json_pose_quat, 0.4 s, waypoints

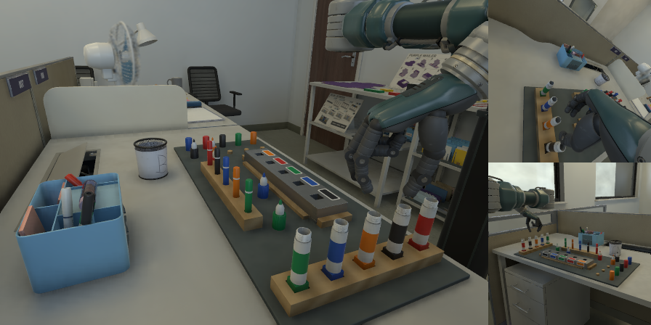R 536 163 150, 0 0 -100, 78 -63 0, 36, tips 15 21 124, 23 72 125, 6 72 125, -10 40 66, -22 39 59. Base. Camera 841 393 304, -38 -85 -36, -92 40 3
{"arm": {"position": [0.536, 0.163, 0.150], "rotation": [0.001, 0.903, 0.430, 0.000], "gripper": 0.036, "thumb": [0.015, 0.021, 0.124], "index": [0.023, 0.072, 0.125], "middle": [0.006, 0.072, 0.125], "ring": [-0.010, 0.040, 0.066], "little": [-0.022, 0.039, 0.059]}, "base": [0.000, 0.000, 0.000]}

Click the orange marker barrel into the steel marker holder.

{"arm": {"position": [0.539, 0.172, 0.141], "rotation": [0.001, 0.904, 0.428, 0.002], "little": [-0.021, 0.039, 0.060]}}
